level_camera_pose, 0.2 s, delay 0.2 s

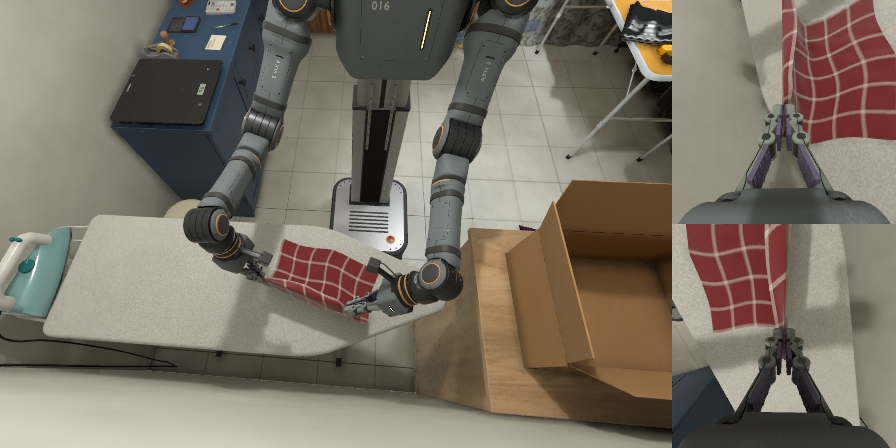R -221 755 224, 18 97 -14, -36 -7 -93, 2. L 16 754 143, -72 69 -9, 30 43 85, 2. Camera 1763, -3 90 43, 100 3 0
R445689306518597486464493407002 L504688286428569491530543585002

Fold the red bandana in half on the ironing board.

R443693303517598487465493407002 L503693282431571488529543586001
